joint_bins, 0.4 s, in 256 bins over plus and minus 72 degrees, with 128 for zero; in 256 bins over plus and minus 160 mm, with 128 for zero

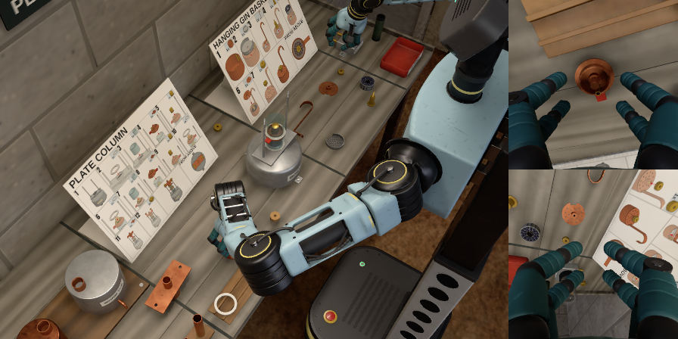R joints 54 78 -60 119 65 -77 18, 470 -346 243, 32 -8 -95, 87 41 26, 22, tips 19 -19 131, 19 19 131, -19 19 131, -19 -19 131. L joints 68 63 -104 102 71 -60 -61, 408 304 58, 0 0 -100, 28 96 0, 56, tips 19 36 131, 19 -36 131, -19 -36 131, -19 36 131. Torso joints 774. Base. Camera -19 843 1358, 32 -48 -82, -83 -56 0

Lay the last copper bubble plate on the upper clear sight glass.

128 128 128 128 127 129 128 50 128 128 128 128 128 128 128 128 128 128 128 128 128 128 128 128 128 128 128 128 128 128 128 128 128 128 128 128 128 128 128 128 128 128 128 128
